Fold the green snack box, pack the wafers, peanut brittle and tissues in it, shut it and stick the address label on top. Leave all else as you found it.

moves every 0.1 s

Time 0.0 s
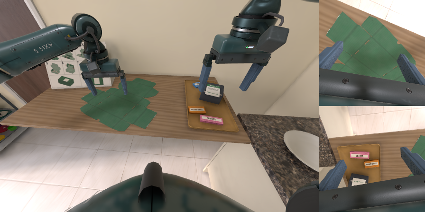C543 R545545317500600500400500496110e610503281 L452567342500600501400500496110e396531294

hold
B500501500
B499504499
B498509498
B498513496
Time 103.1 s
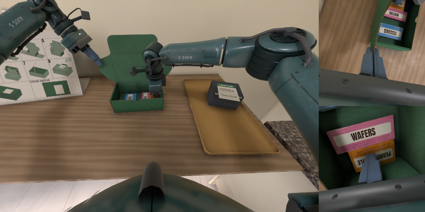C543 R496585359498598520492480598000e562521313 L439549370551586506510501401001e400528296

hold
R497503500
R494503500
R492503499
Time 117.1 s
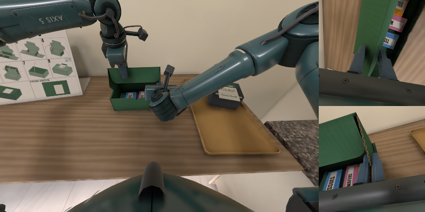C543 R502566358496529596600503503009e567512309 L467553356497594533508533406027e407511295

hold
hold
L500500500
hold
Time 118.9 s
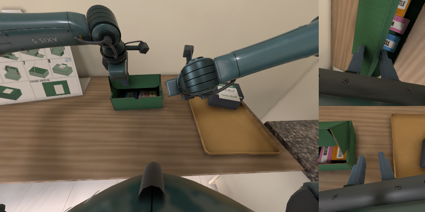C543 R520562344499564577596480518026e591500296 L468559352495586551508551415031e402512293

R518489493497498483500 L501516492514500501500
R518489493497498482500 L501516493513500501500
R518489493497497482500 L501515493511500501507
R518490493497497483500 L500509494500500500500
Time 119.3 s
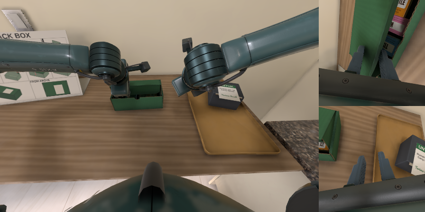C543 R528557341513566574587456524026e590494291 L468566349494574567507568427033e400515292

R519491493497498483500 L500503496489500499513
R520492492497498483500e498488490 L500500496484500499500
R520494491496498483500e499489489 L501500495482500498514
R521495491496497483500e500492491 L501500493482500498500
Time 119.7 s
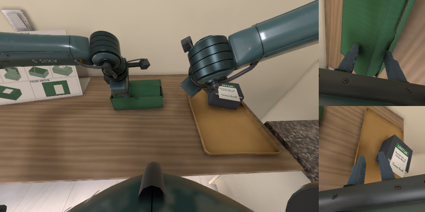C543 R537553337527564572572437530026e590489287 L468566347495586550508551414056e400515292

R522497491497497483500e501493493 L501500491482500498518
R524499491497498483500e501494493 L501500490483500498500
R525501490497498483500 L501501491484500499513
R525502489497497483500 L501501492487500499500
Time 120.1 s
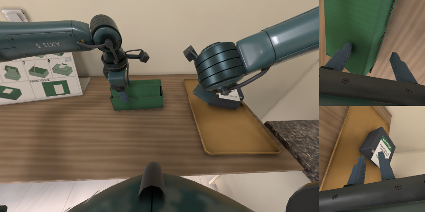C543 R547552333540559570552422536026e591487283 L468566343497596527509527404082e403515294

R526504489497497483500 L501503493490500499500
R526506491497497483500 L501509495492500499500
R524509494497498483500 L500515498494500499500
R521517500497498483500 L500517499496500500500
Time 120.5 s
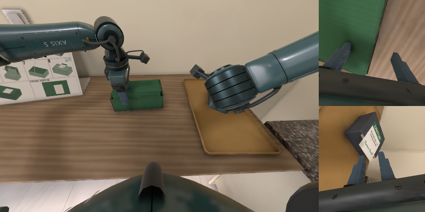C543 R558555329552550569528414542026e592486283 L469570341499599514509514401082e404517296

R517523506497497484500e485505517 L500514500498500500500e501503502
R510516506498498490500 L500508500
L500499499
L500480498
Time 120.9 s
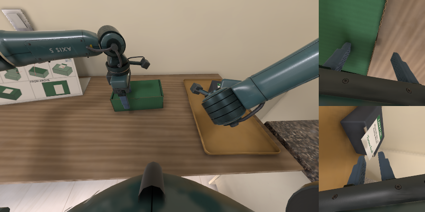C543 R563562330557544569513412545026e588488287 L469573340499599512509512401082e404518296

L500462497
L500470498
L500490499
hold
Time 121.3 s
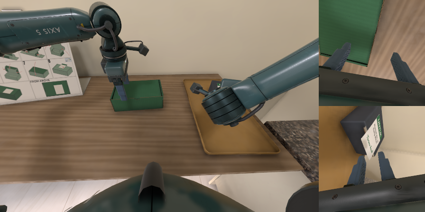C543 R563562330557544569513412545026e588488287 L469562339499599512509512401082e404514295

hold
R504511506504500499500 L494495521502500496460
R507521512508500498494 L487489541504499491460
R507519514507500498500 L484488549504499490460
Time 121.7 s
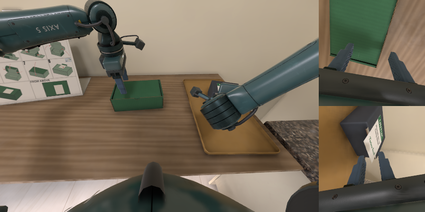C543 R565566333558539572512409539026e585492292 L466560348505599515510514402067e403515295

R507510511504500499500 L485487548505499490460
R508505509 L486487546506499490460
R507504509 L486488544505499490460
R504502506 L491493528503499494460
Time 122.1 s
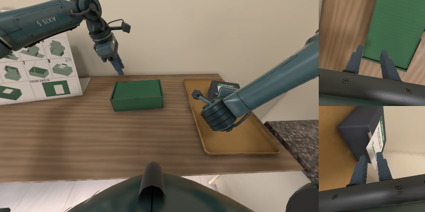C543 R568570338558535573511407536020e586494294 L459554369520596522514519403031e405519297

hold
R501499500
R500500500500500500480
R500500500
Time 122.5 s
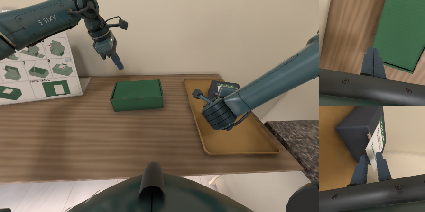C543 R569570338558536573511407536014e586495294 L459554371521595523515520403000e406519298

hold
hold
hold
hold
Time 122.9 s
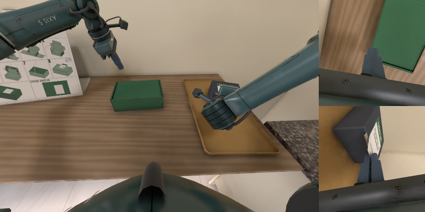C543 R569568339559534574511407534001e586494294 L459554371521595523515520403000e406519298

R500504499
R499497497 L500500501
R498489494
R496481488
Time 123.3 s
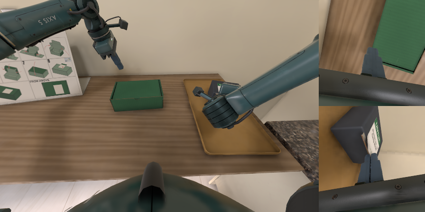C543 R568566337559535573511407535000e587492291 L459554371521595523515520403000e406519297

R495473484e504481480
R495471481e503480477
R494471481
R496481488
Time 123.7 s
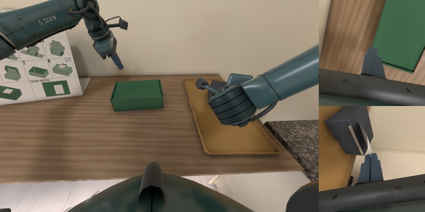C543 R566554330558536573511407536000e590484282 L459554371521595523515520403000e406519298

hold
hold
hold
hold
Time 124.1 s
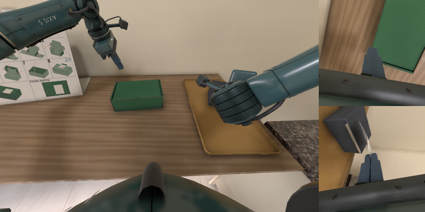C543 R565552329558536573511408536000e590484281 L459554371521595523515520403000e406519298

hold
R480500503502497499500
R459499508504494499500
R452499511504493499500 L500501500500501500500
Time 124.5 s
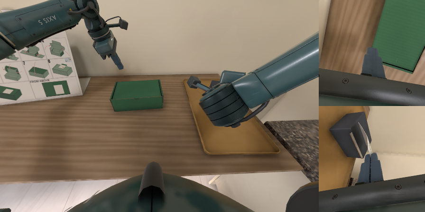C543 R557552330555533577509406534000e581483286 L459554371521595523515520403000e406519298

R453499512503493500500e460500514 L501500499
R453499511503493500500 L502500499500501500500e500497499
R452498511504493500500
R452498511504493500500
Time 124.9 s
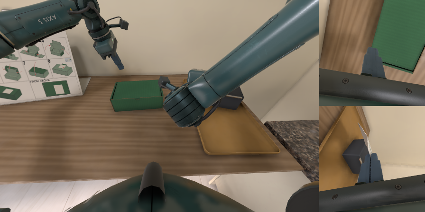C543 R536551336547528583505405529000e564484292 L459554371522595523514520403000e406518297

R453499511504492500500 L500500500
R454500511504492500500
R453501511503493500500
R453502511503494500500
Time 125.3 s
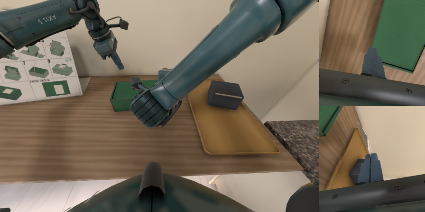C543 R515551341538523589502403525000e549488295 L459554371522595523514520403000e406518297

R453504511503494500500e465510501
R453506511503493499500
R453507511503494499500
R454509511503494500500
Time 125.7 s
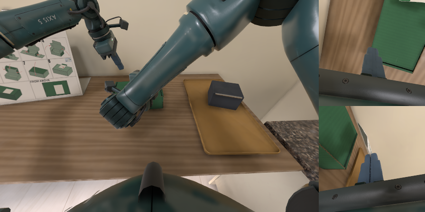C543 R494553346531519593499402520000e533494295 L459554371522595523514520403000e406518297

R457508510503494500500e474520502
R474504505e486514503
R492501502
hold
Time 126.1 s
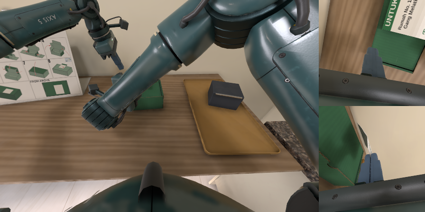C543 R482555348526516595498402518000e526500296 L459554371522595523514520403000e406518297

R501500500
R500500500
hold
R499509500e500510506 L511503501
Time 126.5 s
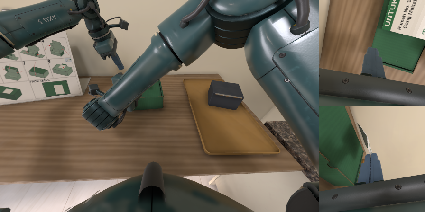C543 R482556348526516595498402517000e526499296 L460554371522595523514520403000e406518297

R498525500e498524513 L532510503
R499531499e494526512 L545517505
R500525498 L545521504
R499515497 L534523503
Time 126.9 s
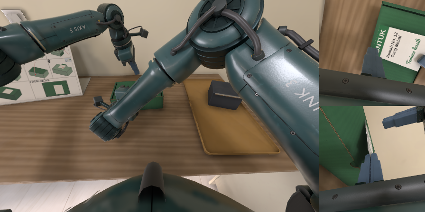C543 R481567348526516595498402517000e523509300 L478562372521595523514520403000e416520303

L520527502
L509526501
L504519500
L501511499
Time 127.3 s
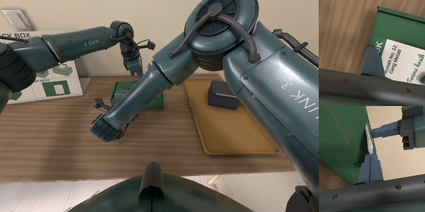C543 R481568348526516595498402517000e523510301 L482571373522595523514520403000e419525305

L500505500
hold
hold
R500500500500499500514
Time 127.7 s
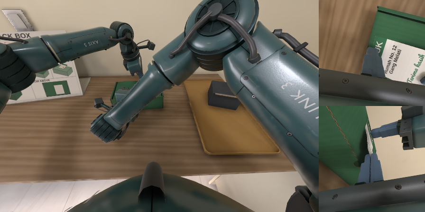C543 R481568348526516595498402517000e523510301 L482571373522595523514521403000e419525305

R500499500
R500499500500500500500 L500504500
R501499498
R505499490
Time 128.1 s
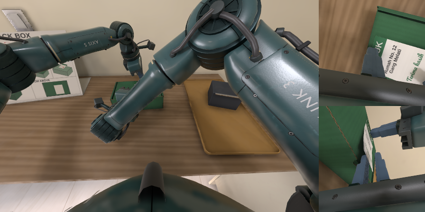C543 R482567347525516595498402517014e523509301 L482571373522595523514521403000e419525305

R509499482
R509499481
R508500485
R505502491
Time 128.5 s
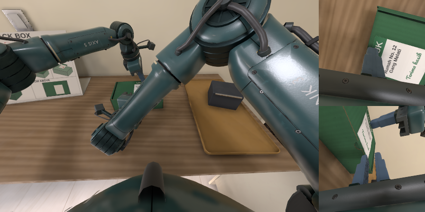C543 R485567339525516595498402517014e524508300 L482571373522595523514521403000e419525305

R502505497
R500510501
R500512504
R499509506
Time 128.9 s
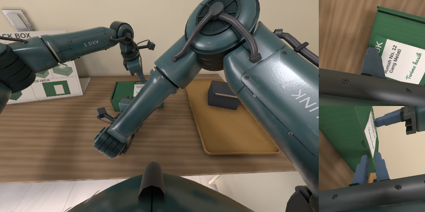C543 R485571340525516595498402517014e523510301 L482571373522595523514521403000e419525305

R499505507 L500504499
R500502505 L500504493
L501505485
R500500501 L502506479
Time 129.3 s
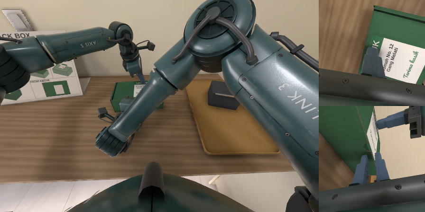C543 R485572341525516595498402518014e523511301 L482570370522594525514522404000e417524304

L502506478
L502506478
L502506478
L503506478
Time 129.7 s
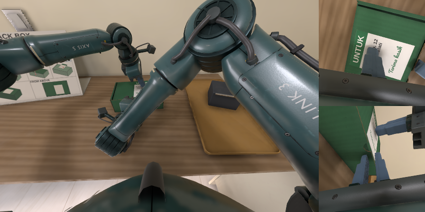C543 R485572341525516595498402518014e523511301 L483571362522594525514523404000e412523302

L502506478
L502506478
L502506478
L502506478
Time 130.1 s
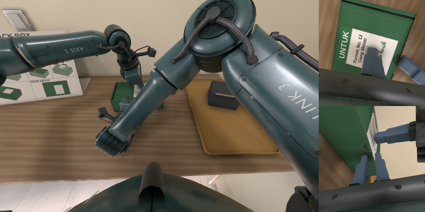C543 R485572341525517595498402518014e523511301 L483571354522594525514522404000e408523300

L502506479e495496496
L502506485
hold
hold
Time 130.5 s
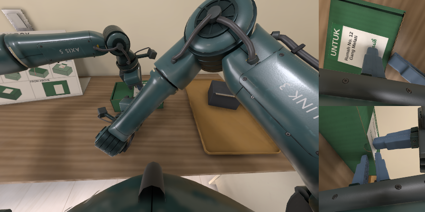C543 R485572341525517595498402518014e523511301 L484571350522594525514522403000e407521299

hold
R502491497 L494485496
R505482492500500500526 L486467495498500500540
R513478492498500500500 L473462497500500500540
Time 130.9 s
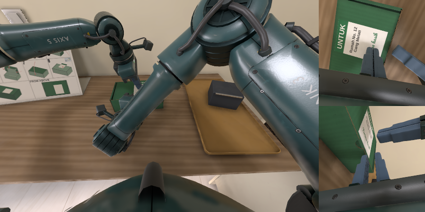C543 R487567339525517595498402518018e525508300 L479562349522595523514521403005e405518297

R522477496495500500500 L463471496500500500540
R531476500492500499500 L457478496499500500540
R537475502491500499500e544466492 L456481496499500500532
R540475502491501499500e545463484 L456482496
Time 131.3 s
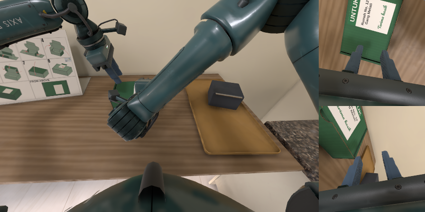C543 R501556338525528593497405530040e541495299 L460552347522595523514520403041e394517288

R540474502491501499500e550470484 L459482496
R539475502491500499500e555479485 L475489498
R537477502492500499500 L492497499
R523486501495501499500
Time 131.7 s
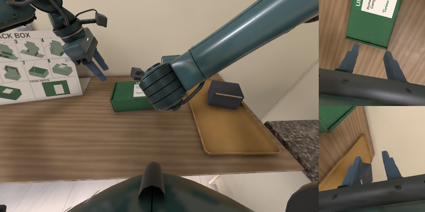C543 R517545339526539588496409541040e564484292 L451548346522595523514520403050e388517282

R507495500
hold
R500500501500500500500
hold
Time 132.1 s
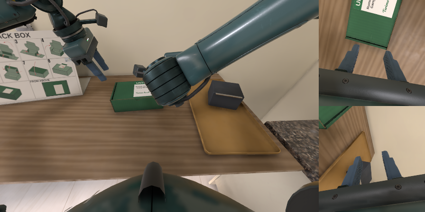C543 R518545339526540588496409542040e567484291 L451548346522595523514520403050e388517282

hold
hold
hold
hold
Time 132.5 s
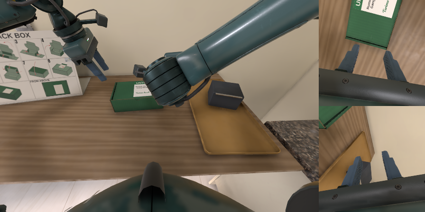C543 R518545339526540588496409542040e567484291 L451548346522595523514520403050e388517282

hold
hold
hold
hold
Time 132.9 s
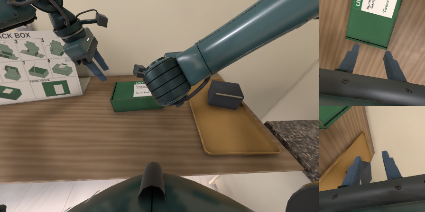C543 R518545339526540588496409542040e567484291 L451548346522595523514520403050e388517282

done
